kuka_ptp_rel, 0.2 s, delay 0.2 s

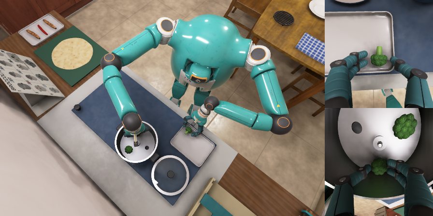R joints 93 53 -68 80 -87 98 -73, 535 -202 150, -8 -5 -100, 50 -87 0, 34, tips 0 -25 146, 12 26 147, -12 26 146. L joints 85 51 -84 133 -131 74 -9, 390 57 48, 39 -19 -90, -43 -90 1, 51, tips 0 35 146, 12 -33 147, -12 -34 147. Torso joints 466. Base. Camera 731 -32 1028, -39 -10 -92, -33 94 4

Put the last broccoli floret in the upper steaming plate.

R: PTP_REL {A1 -0.13, A2 0.02, A3 -0.03, A4 0.18, A5 -0.06, A6 -0.13, A7 0.12}
R: GRIP(19.9)
